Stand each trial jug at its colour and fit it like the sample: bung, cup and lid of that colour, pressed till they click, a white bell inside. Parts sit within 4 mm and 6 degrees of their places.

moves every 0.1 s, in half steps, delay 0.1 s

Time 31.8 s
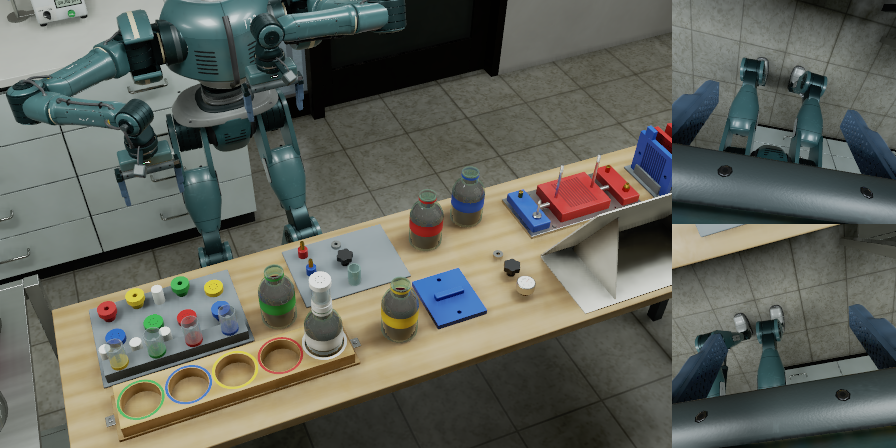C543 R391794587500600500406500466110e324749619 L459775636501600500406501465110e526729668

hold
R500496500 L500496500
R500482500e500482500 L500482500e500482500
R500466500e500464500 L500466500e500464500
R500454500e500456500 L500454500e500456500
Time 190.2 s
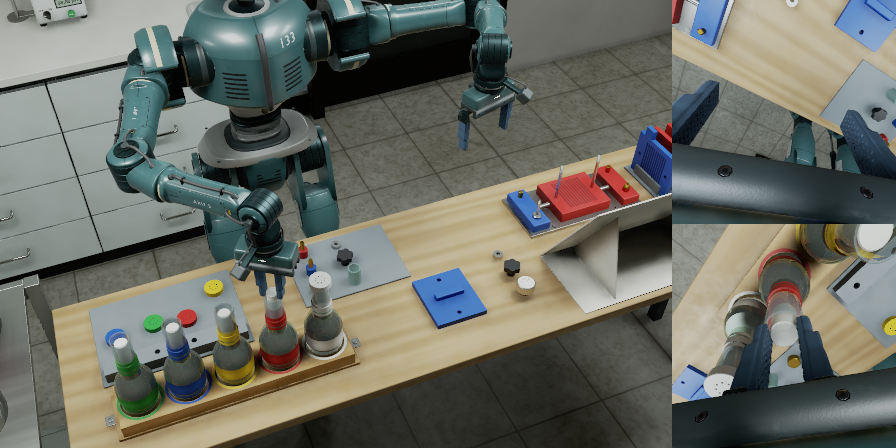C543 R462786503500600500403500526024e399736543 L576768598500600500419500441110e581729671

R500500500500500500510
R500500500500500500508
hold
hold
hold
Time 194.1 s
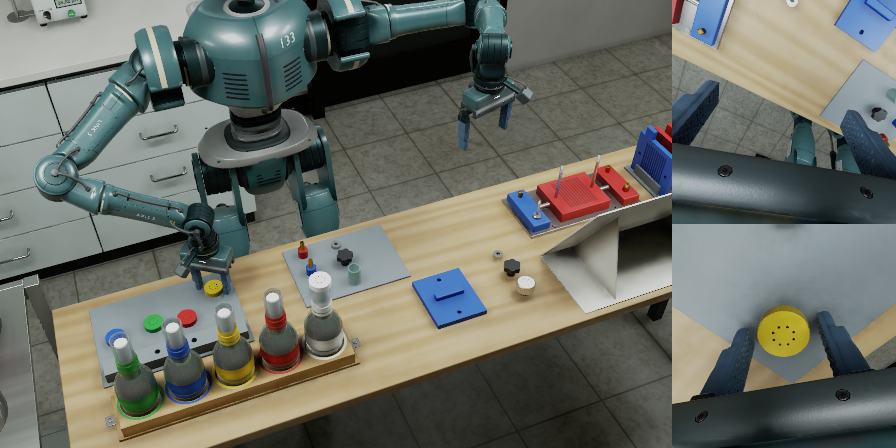C543 R420842558500600500403500525058e351758563 L576768598500600500419500441110e581729671

hold
hold
hold
hold
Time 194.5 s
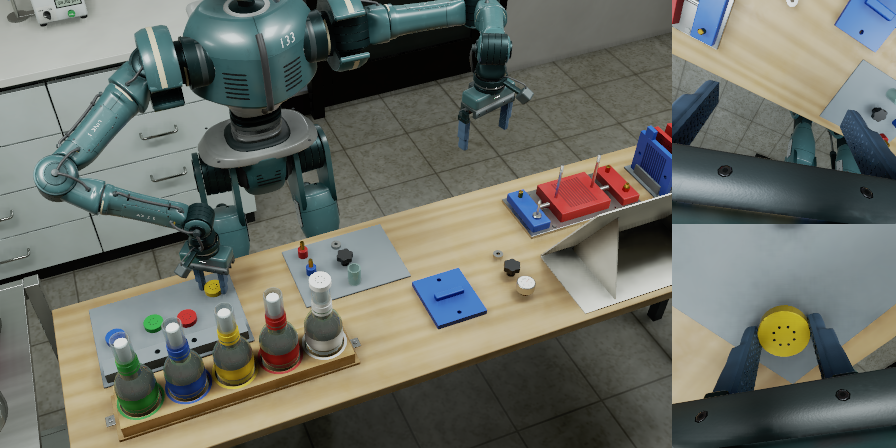C543 R420842558500600500403500525043e352758563 L576768598500600500419500441110e581729671

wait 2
R503474489
R506446478
R512426459e498462486
R514418446
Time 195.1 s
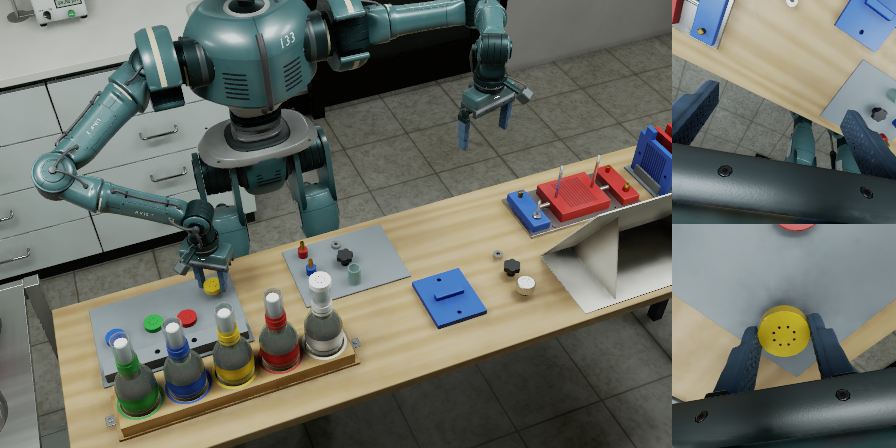C543 R421834555500600500403500525043e351754561 L576768598500600500419500441110e581729671

R516414438
R518416437
R519416435
R521416434
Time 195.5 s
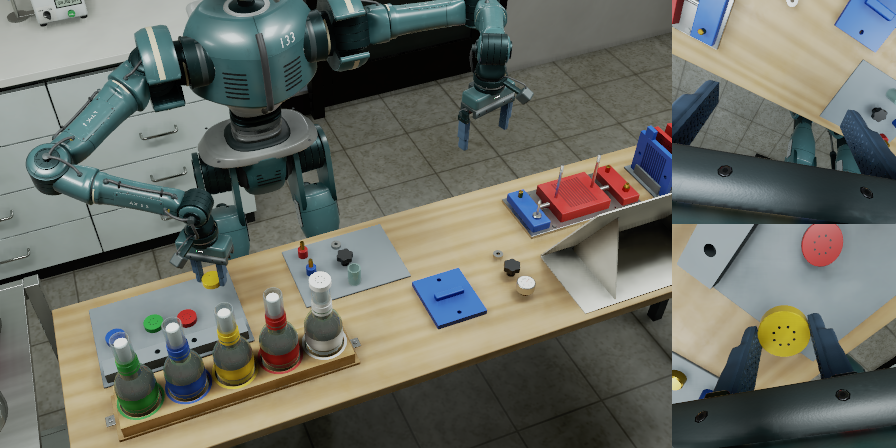C543 R424818543500600500403500526043e353748558 L576768598500600500419500441110e581729671

R521420432
R523420432e534464474
R522422430
R522424428
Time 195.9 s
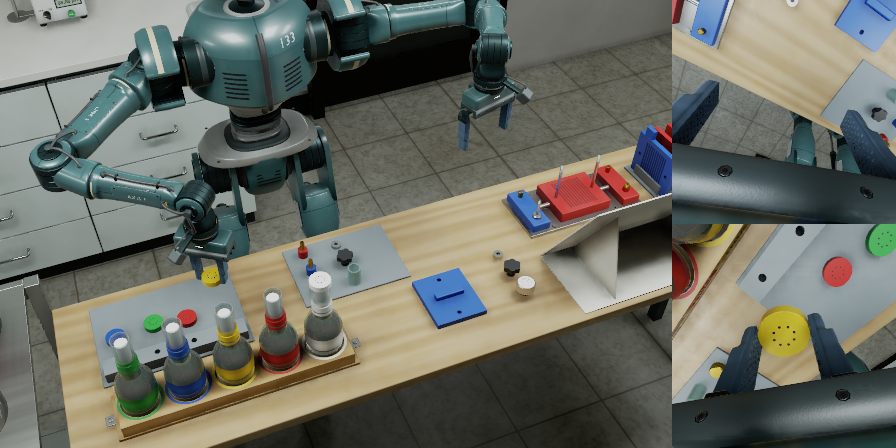C543 R429798526500600500403500526043e361739552 L576768598500600500419500441110e581729671

R524430423
R526438420
R528454413
R526476414
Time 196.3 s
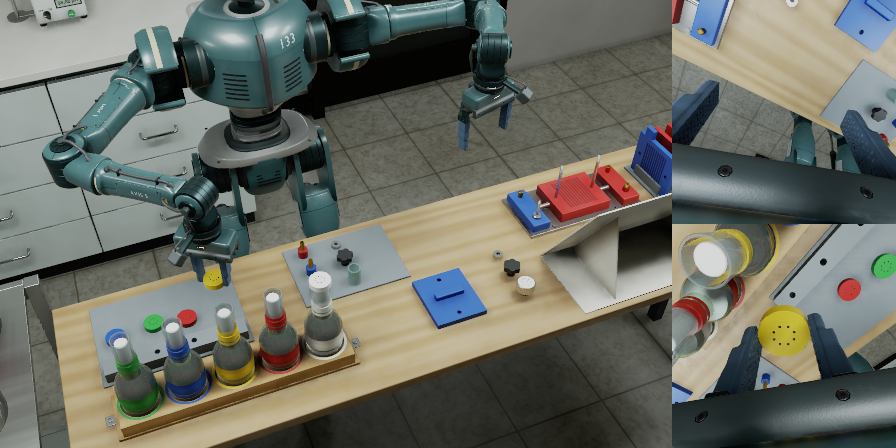C543 R434784511500600501403500526043e370735548 L576767598500600500419500441110e581729671

R522494428
R515504450
R507506473
hold
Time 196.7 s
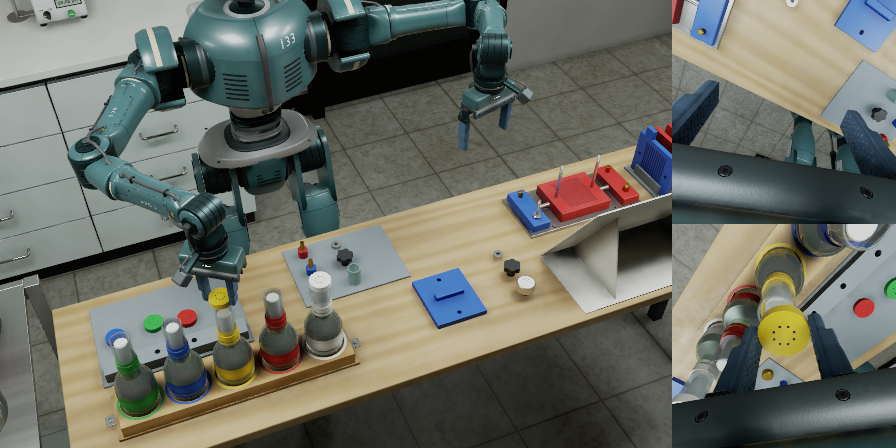C543 R439781495500600501403500526043e383734544 L576768598500600500419500441110e581729671

hold
hold
R502508499
R502516499
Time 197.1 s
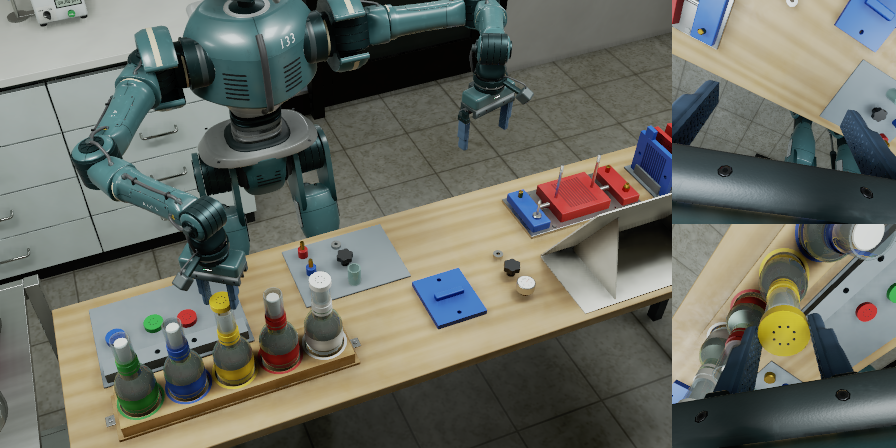C543 R439782495500600500403500526043e383734544 L576768598500600500419500441110e581729671

R500520500e498502501
R500520500
R500524500
R500530500
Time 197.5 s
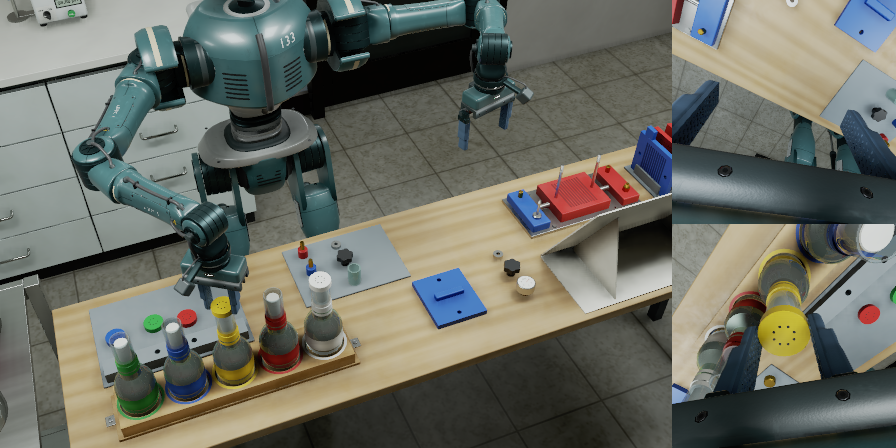C543 R439786495500600500403500526043e383735544 L576768598500600500419500441110e581729671

R500528500
R500534500
R500536500
hold
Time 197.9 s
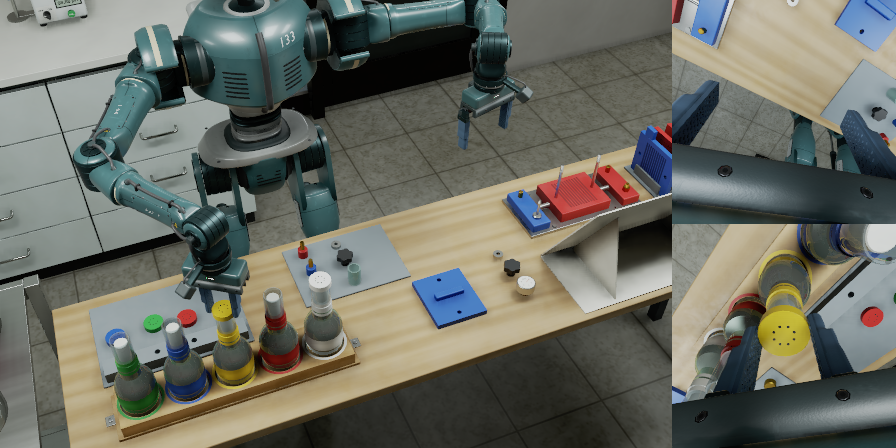C543 R439788495500600499403501526043e383736544 L575767599500600500419500441110e581729671

hold
R500524500
R500512500
R500504500
R500498500
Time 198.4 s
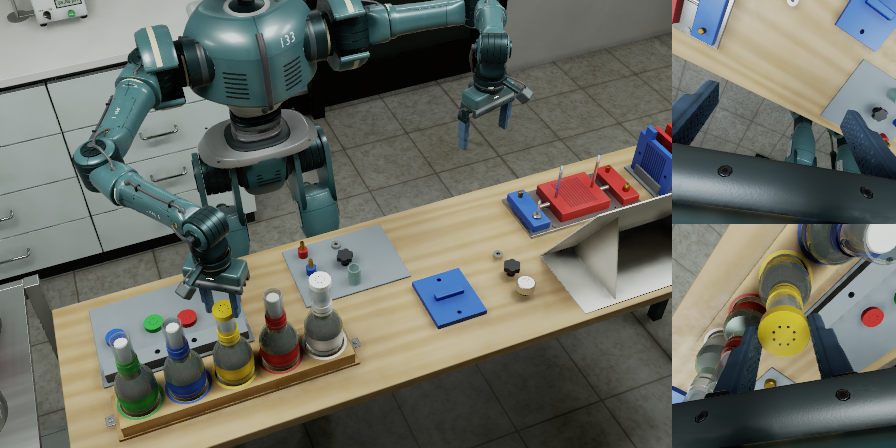C543 R439788495500600499403500526043e383736544 L576768598500600500419500441110e581729671

R500496500
hold
hold
R500496500500500500510
R500496500500500500508
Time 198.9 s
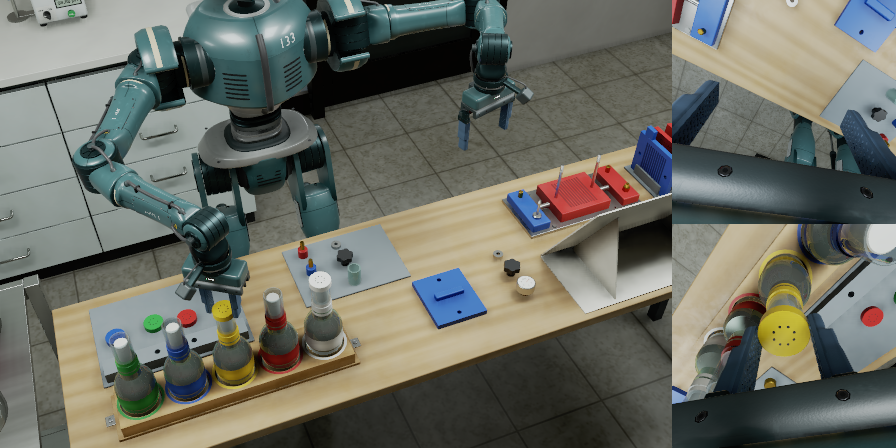C543 R439788495500600500403500526043e383736544 L576767598500600500419500441110e581729671

hold
hold
R499490502501500502505
R497472503
